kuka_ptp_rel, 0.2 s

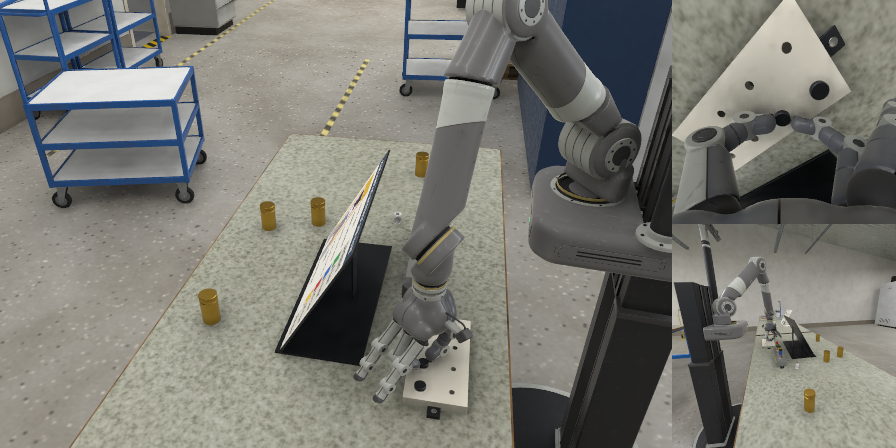R joints -36 38 19 122 -36 28 20, 328 355 27, 0 0 -100, 64 77 1, 18, tips 0 -22 157, 30 125 157, 0 19 160, -30 124 157. Torso joints 857. Base. Camera 232 1167 854, 26 -80 -54, -95 -30 -2

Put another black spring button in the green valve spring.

GRIP(9.1)
SET_middle({middle_x 0.0, middle_y -2.5, middle_z -0.4})
